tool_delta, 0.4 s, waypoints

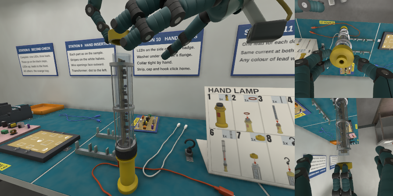R 13 -50 196, -77 50 39, -45 0 -89, 126, tips 0 -76 145, 12 74 147, -12 74 147. L -56 -83 233, 4 99 11, -97 1 24, 40, tips 0 26 145, 12 -32 146, -12 -30 147. Base. Camera 284, 0 20 98, 100 0 0

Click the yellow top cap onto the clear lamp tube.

R499500500t500501501i500499500m500500500 L501500503500500500485t500476491i500517497m500525492 B500500500
